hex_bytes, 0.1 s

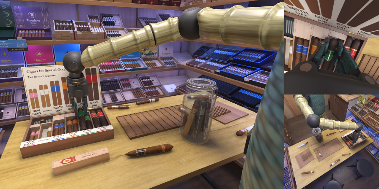R -282 359 732, -7 98 17, 92 0 39, 24. Base. Camera 1189, 0 36 93, 100 -1 0

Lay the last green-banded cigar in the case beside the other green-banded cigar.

7E68058347F57F5801B16800800800
